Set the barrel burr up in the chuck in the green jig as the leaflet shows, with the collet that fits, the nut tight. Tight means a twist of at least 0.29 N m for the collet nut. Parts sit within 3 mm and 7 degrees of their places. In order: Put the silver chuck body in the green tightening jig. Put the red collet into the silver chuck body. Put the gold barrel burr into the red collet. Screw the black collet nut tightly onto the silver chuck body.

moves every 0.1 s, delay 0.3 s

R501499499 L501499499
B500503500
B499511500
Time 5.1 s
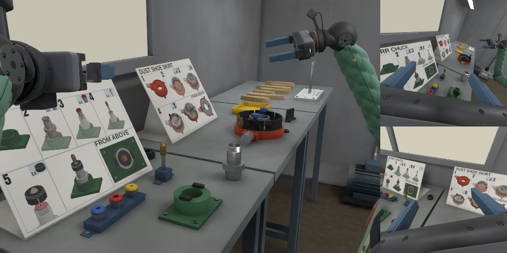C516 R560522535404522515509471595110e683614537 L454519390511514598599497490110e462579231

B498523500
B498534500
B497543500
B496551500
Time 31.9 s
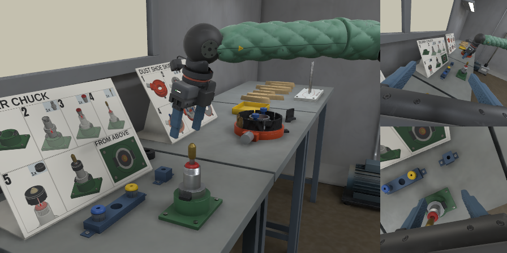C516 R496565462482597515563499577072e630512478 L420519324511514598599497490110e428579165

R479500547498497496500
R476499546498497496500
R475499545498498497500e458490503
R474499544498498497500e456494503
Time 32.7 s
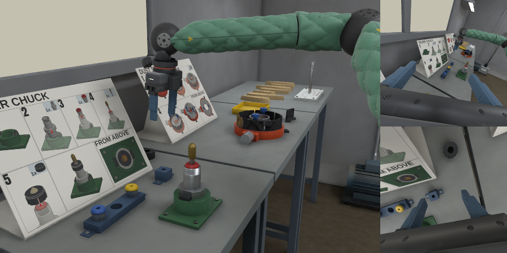C516 R479566503494600504556500583072e607506480 L420519324511514598599497490110e428579165

R486538526499499499500e464515506
R491543517500499499500e472518507
R496537508
R499528503
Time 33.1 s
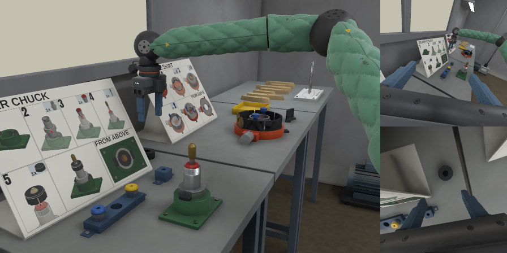C516 R468574521499600500554500584072e590507482 L420519324511514598599497490110e428579165

R501514500
hold
hold
hold
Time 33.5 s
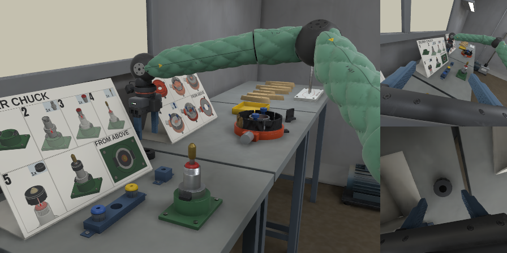C516 R465590526500600500553500585072e584513484 L420519324511514598599497490110e429579165

R500507500
R500516500
R500523499
R499524499
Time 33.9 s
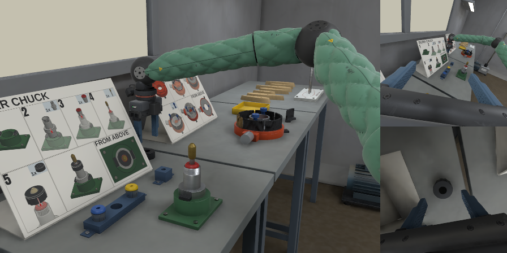C516 R466591526500600500553500585072e584513484 L420519324511514598599497490110e428579165

R500522499
R500516499e490511503
R501508499
hold
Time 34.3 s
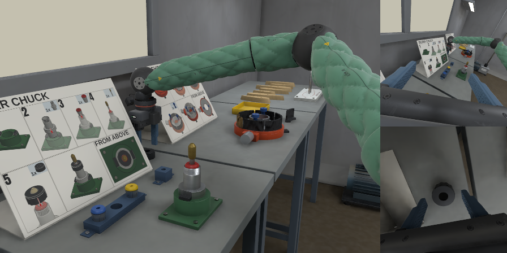C516 R465602526500600500553500585072e582516485 L420519324511514598599497490110e428579165

R501498499
R501498499499500500460
R501498500499500500460
R500499500500501500460
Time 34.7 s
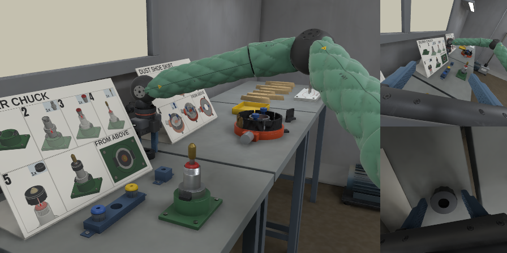C516 R465605526500600500553500585072e582518486 L420519324511514598599497490110e428579165

R501499499501501500460
R501498499500500500460
R501498499500500500490
R501498500500500500490
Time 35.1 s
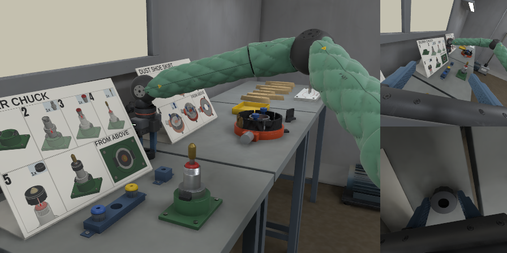C516 R465606526500600500553500585051e581518486 L420519324511514598599497490110e428579165

R501498500500500500490
hold
hold
hold
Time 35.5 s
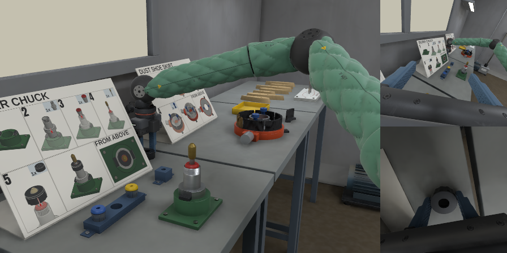C516 R465606526500600500554500584051e581518486 L420519324511514598599497490110e428579165

hold
hold
R501498499
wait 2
R503485498500499500500
R509472496500498500500
R523466492500495501500
R538469487500491500500e537499501
R545472483500487500500e545504501
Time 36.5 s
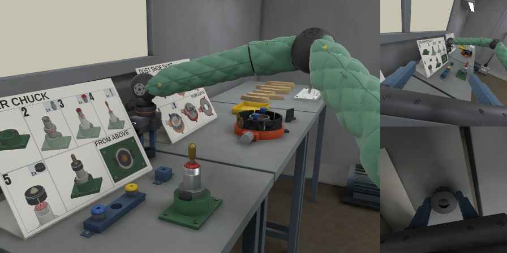C516 R466600525500600500552500585051e584516485 L420519324511514598599497490110e428579165

R543476480500485500500e542506500
R532481478500483499500
R520484476500481499500
R510487476499481499500
